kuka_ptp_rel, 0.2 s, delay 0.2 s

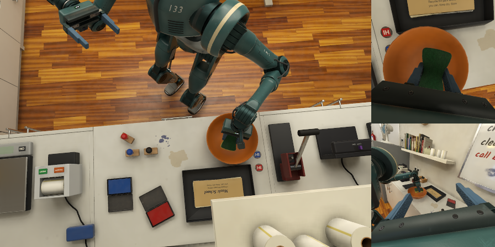R joints 36 19 -1 132 -81 80 -37, 339 -59 432, 7 100 -7, 91 -3 42, 110. L joints -35 37 44 132 -132 97 22, 261 468 96, 27 11 -96, 40 -92 0, 46. Torso joints 438. Camera 483 402 1080, -15 -13 -98, -64 77 0

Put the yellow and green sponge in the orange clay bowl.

L: PTP_REL {A1 -0.54, A2 -1.84, A3 -2.20, A4 -2.42, A5 -2.22, A6 -3.89, A7 -1.14}
L: GRIP(42.6)
